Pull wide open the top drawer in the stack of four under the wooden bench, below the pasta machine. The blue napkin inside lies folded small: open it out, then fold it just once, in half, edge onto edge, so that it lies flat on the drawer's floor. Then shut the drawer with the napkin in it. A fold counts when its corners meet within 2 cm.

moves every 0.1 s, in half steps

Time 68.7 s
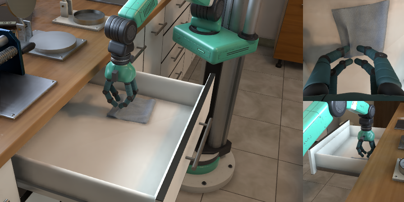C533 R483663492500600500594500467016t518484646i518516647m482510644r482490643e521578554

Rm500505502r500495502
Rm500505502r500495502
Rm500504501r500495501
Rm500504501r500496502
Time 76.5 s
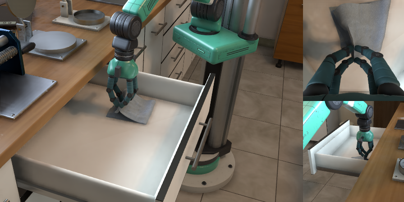C533 R484662493496599490594500467000t519494648i518510648m482509649r482494649e524570558

R511474496
R515466494
R513472495
R509482496
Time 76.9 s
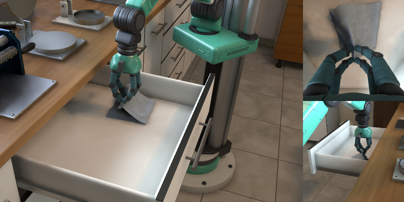C533 R486657492496599490594500467000t519494648i518510648m482509649r482494649e526568558

hold
hold
hold
hold
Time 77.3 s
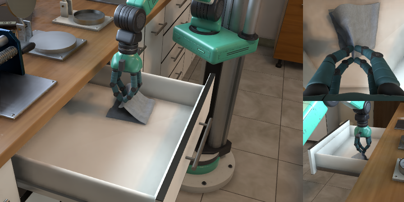C533 R487656492496599490594500467000t519494648i518510648m482509649r482494649e526567558

hold
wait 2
R489514504501500504500
R475530508505500509500
R465542509511498513500
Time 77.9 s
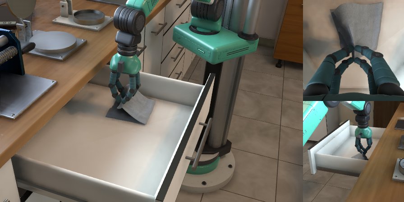C533 R484658492494599491594503467000t519494648i518510648m482509649r482494649e525568558

R462544508512498515500
R461540511513496516500m500484493
R461532511512496519500
R466524507511496517500
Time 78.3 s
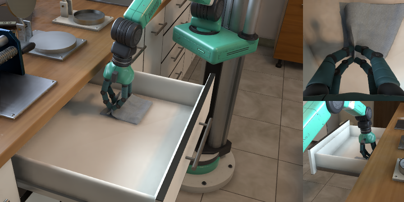C533 R476666494483599499594516470000t519494648i518510648m482509649r482494649e523575554

R475516503508496514500
R486510501
R494502502
hold
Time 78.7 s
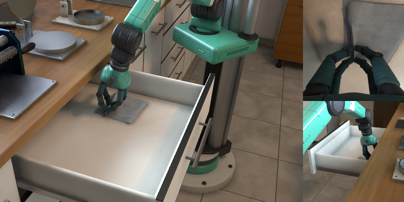C533 R473668495477597502593522472000t518495648i518510648m482509649r482494649e523577553

hold
hold
R507482495501504497500
R516464492502508495500
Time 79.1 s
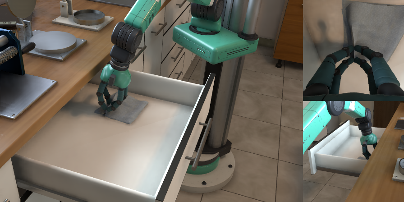C533 R473667495478597503593522472000t518495648i518510648m482509649r482494649e523577553

R527448485505512490500
R534444483506514487500
R541446478508514486500
R548452475508512486500
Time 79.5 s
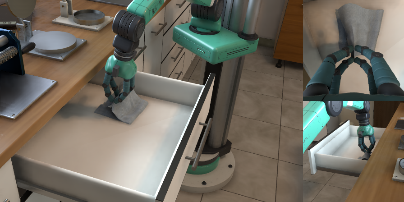C533 R481656491486599508592516463000t518495648i518510648m482509649r482494649e525578551

R554462473508514486500
R557470471506514487500
R561482470505514490500
R561490470503512492500
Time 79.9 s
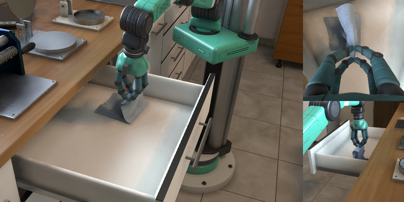C533 R492650486495599513589510456000t518495648i518510648m482509649r482494649e528584546

R554498475502510495500
R541502480501508497500
R524502489
hold
